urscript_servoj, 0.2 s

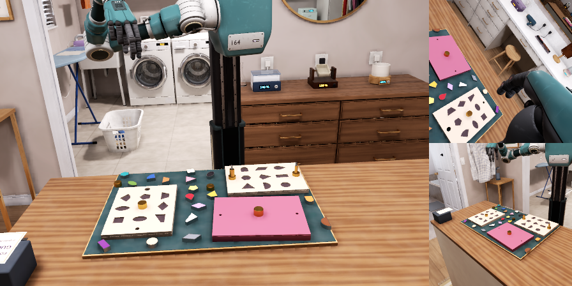R joints -49 66 91 128 98 -94 4, 303 -399 1325, 0 -1 -100, 98 20 0, 84, tips 15 -4 124, 24 93 126, 6 97 125, -10 40 67, -21 39 59. Torso joints 884. Base. Camera 1405 -462 1495, -89 24 -39, 27 96 -4
servoj([-0.8479, 1.1492, 1.5807, 2.2264, 1.7073, -1.6383, 0.0765])
rq_move(31)
set_thumb([0.015, -0.004, 0.124])
set_index([0.024, 0.093, 0.126])
set_middle([0.006, 0.097, 0.125])
set_ring([-0.010, 0.040, 0.067])
set_little([-0.021, 0.039, 0.059])
set_torso([0.884])
set_base([0.000, 0.000, 0.0000])

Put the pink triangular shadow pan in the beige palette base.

servoj([-0.8155, 1.0787, 1.3908, 2.2750, 1.7299, -1.5320, -0.1429])
rq_move(85)
set_thumb([0.015, 0.009, 0.124])
set_index([0.024, 0.082, 0.126])
set_middle([0.006, 0.086, 0.125])
set_ring([-0.010, 0.040, 0.066])
set_little([-0.022, 0.039, 0.060])
set_torso([0.883])
set_base([0.000, 0.000, 0.0002])
